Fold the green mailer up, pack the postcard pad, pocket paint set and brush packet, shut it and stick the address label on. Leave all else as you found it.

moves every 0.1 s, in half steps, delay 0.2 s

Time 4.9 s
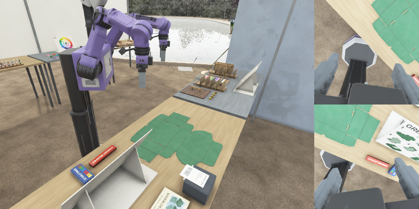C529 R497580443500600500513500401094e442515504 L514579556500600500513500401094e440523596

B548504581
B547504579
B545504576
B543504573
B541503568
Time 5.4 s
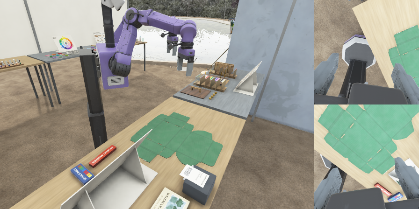C529 R547580488500600500542500409094e476515529 L530579601500600500542500409094e447523616

B538503562
B534502557
B530502550
R496498496 L497498497 B526502543
B522502536
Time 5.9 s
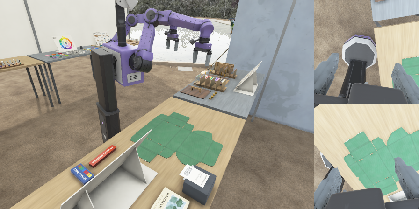C529 R576580534500600500563500422094e496515554 L532580639500600500563500422094e448523633

B517501528
B512501520
R498500493 L500498494 B507501513
B502501505
B500501497
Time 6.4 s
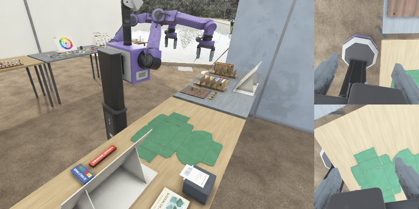C529 R585580556500600500571500429094e502515566 L530580656500600500571500430094e447523640

B500501490
B500501481
B500501472
R501500499 L503500497 B500501464
R500500494 B500501456
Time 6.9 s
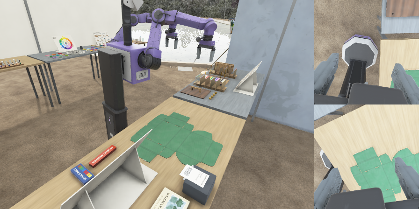C529 R584580550500600500568500427094e502515563 L533579652500600500568500427094e451523639

B500501449
B500501443
L501500499 B500501437
B500501432
B501501427
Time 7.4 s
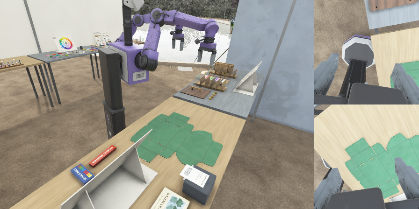C529 R578580523500600500553500415094e500515550 L547579632500600500553500415094e465523634

R499500499 B501501423
B501501420
B500501418
R499498499 B500501417
B501501417
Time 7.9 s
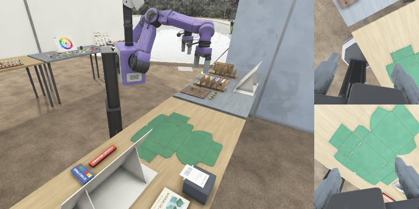C529 R560580485500600500528500404094e492515533 L561580599500600500528500404094e483524624

B501501417
L500500500 B501501416
B501501418
R497500500 B502501422
B501502425
